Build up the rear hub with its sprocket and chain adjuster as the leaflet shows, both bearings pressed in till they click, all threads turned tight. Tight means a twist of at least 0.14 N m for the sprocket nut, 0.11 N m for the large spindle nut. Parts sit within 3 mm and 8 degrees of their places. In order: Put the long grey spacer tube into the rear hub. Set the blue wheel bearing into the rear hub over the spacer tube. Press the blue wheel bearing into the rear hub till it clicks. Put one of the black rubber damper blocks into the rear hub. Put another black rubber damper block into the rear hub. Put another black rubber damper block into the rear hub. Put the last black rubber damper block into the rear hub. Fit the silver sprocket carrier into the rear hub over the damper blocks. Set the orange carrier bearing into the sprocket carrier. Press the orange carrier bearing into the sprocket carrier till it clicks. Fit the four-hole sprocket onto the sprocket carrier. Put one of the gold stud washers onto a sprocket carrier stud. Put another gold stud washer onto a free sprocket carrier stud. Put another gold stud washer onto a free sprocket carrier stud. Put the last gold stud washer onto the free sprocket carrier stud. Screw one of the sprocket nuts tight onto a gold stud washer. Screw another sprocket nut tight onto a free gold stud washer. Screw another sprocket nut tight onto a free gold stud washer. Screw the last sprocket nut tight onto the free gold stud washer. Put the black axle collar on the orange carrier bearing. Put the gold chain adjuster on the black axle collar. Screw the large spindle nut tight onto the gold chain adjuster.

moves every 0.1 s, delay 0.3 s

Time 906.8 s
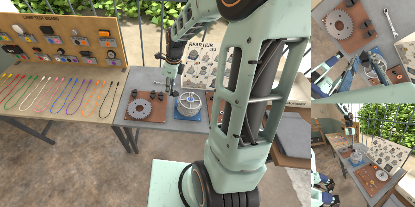C555 R524630372500600501522499598034e537506302

R534499501501456500500
R530514501500462499500
R518529501500477499500
R506536500
R500532499
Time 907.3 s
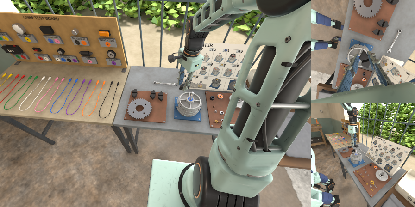C555 R541626372500600500442500582034e546505300

R499523500
R500512500
hold
hold
hold
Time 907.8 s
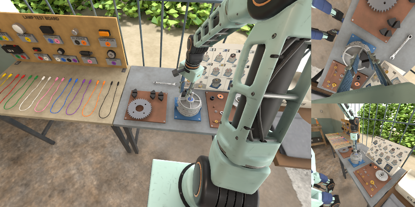C555 R542640372500600500437500577034e548510307

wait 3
R500501500
R500503501
R500504500
R500505500
R500505500
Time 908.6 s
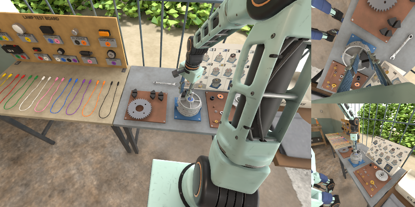C555 R542641372500600500437500577034e548510308

R500505500
R500506500
R500506500
R500506500
R500504500
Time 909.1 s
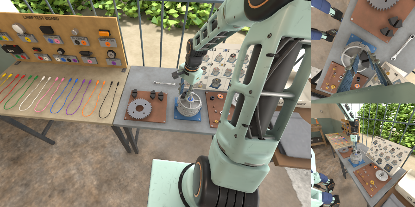C555 R542644372500600500437500577034e548511309

R500502500
hold
hold
R500500500500501500510
R500500500500501500506
hold
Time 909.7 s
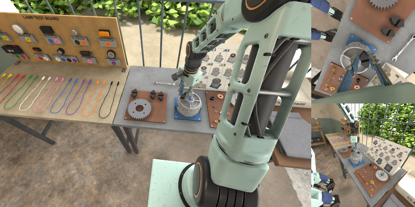C555 R542646372500600500437500577034e548512311

hold
hold
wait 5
R500488500
R500475500
R500464500
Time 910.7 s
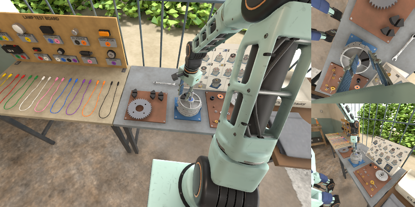C555 R542646372500600500437500578040e548512311

R498463501500503500500
R491478508500518500500
R483497515499535500500
R480511517499546501500
R480515516500550500500
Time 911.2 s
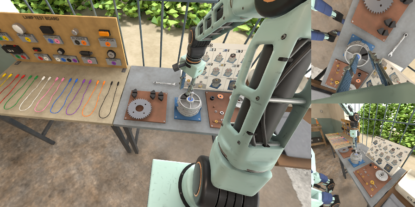C555 R541630373500600501446499584040e546507303

R482515514500551500500
R484515514500550500500
R485515513500551500500e477511514
R485514512500551500500e475511513
R485514512500551500500
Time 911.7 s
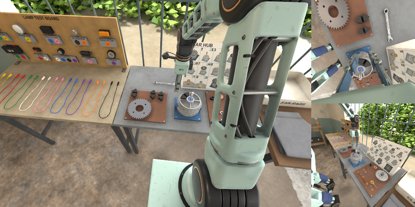C555 R531637381500600500533500594040e537513312

R486515512500551500500
R486516512500551500500
R486516512500550500500
R486517512500550500500
R486518512500551500500
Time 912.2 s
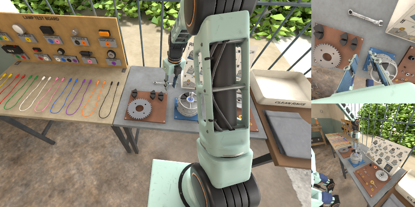C555 R523646388500600499596500527040e524520320

R486519512500547500500
R487520511500541499500
R491518508501531499500
R495513504501520500500
R499506502501510501500
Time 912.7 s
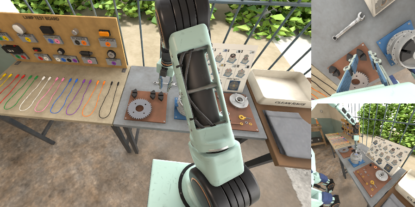C555 R516656394500600499582499443040e512531326

hold
R500500500500500500500
hold
hold
hold
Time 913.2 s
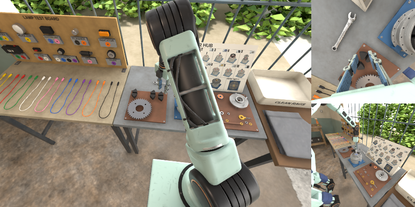C555 R514659396500600500570500429040e510533327

hold
R500508500
R499516500
R500517500
R500513500
R500507500
hold
